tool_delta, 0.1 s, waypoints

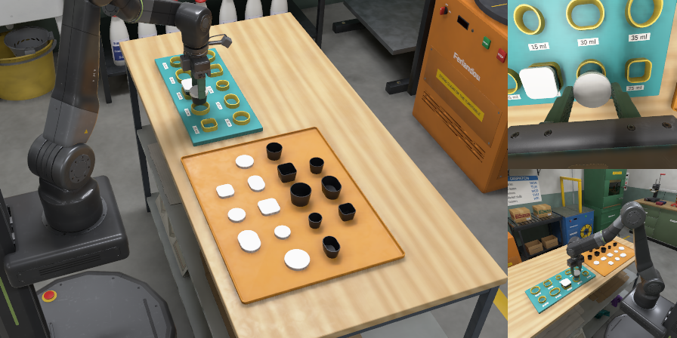R -152 1101 1569, 0 100 0, 34 0 -94, 53. Base. Camera 2015, 0 67 74, 100 -1 0

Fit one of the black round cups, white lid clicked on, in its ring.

R500500515500500499490 B500500500
